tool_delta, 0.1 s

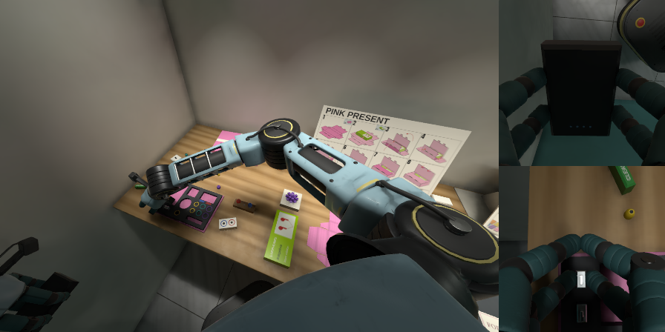R -331 521 293, -52 83 21, 37 -1 93, 0, tips 19 -7 131, 19 6 131, -19 10 132, -19 -11 132. L -422 437 15, 0 100 1, 96 0 -30, 51, tips 19 33 130, 19 -34 131, -19 -35 131, -19 33 131. Base. Head -29 49. Camera 565, 0 75 66, 100 0 0

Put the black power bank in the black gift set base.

R498499502500500500502t500496500i500505500m500501499r500500499 L500499500500500500485t500475494i500541484m500541484r500460483 B500500500
